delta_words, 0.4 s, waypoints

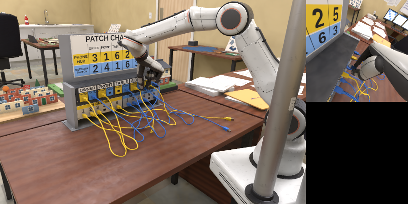R -31 354 1163, -15 97 19, 75 -1 66, 1, tips 23 49 177, 23 80 179, 10 64 88, -15 62 79, -31 59 72. Base. Camera 508, 1 36 93, 100 -2 0

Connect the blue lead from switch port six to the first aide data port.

R left 5 up 1 away 6 ccw 1 close 1t501512497i502488496m500500499r500500500l501500500
